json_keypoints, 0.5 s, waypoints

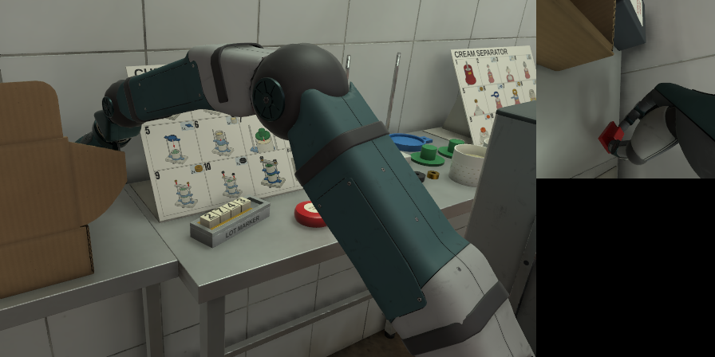R 170 -730 53, -36 -34 -87, 68 -73 0, 10, tips 15 28 124, 15 62 125, 7 44 67. Base. Camera 400 103 430, -55 -73 -40, -81 59 5
{"arm": {"points": [213.3, -689.4, 157.5, 159.7, -718.7, 53.2, 179.9, -740.6, 53.2], "thumb": [15.5, 28.4, 123.9], "index": [15.3, 62.0, 125.3], "middle": [6.8, 44.2, 66.5]}, "base": [0.0, 0.0, 0.000]}

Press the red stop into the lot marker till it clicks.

{"arm": {"points": [196.3, -663.7, 267.3, 150.2, -685.6, 158.2, 162.5, -701.4, 158.0], "thumb": [15.6, 32.2, 123.1], "index": [16.4, 57.3, 124.0], "middle": [6.7, 43.6, 66.3]}}
